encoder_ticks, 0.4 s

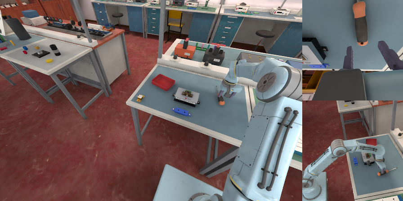R joints 3 44 11 76 -27 71 -24, 667 33 71, 0 1 -100, 23 -97 -1, 56. Torso joints 413. Camera 11 218 599, 60 28 -75, 42 -91 0
2083,2548,2169,2917,1738,2851,1771,56,413

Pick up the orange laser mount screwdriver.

2085,2562,2168,2918,1741,2835,1776,50,413
